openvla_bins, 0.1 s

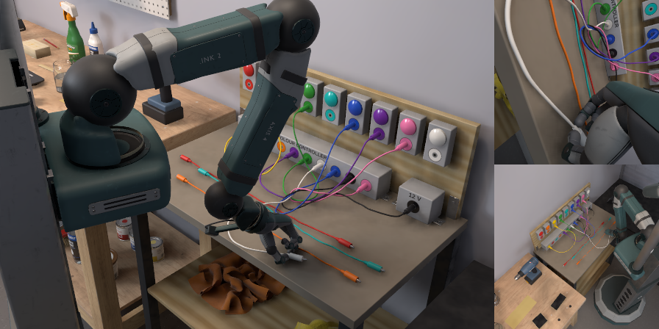R 96 206 1220, 43 88 19, 55 -43 71, 1, tips 17 35 106, 18 58 107, 7 44 73. Base. Camera 1656, -1 -86 -51

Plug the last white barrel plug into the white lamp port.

128 126 126 128 128 128 1 128 129 128 128 127 128 128 128 127 128 128 128
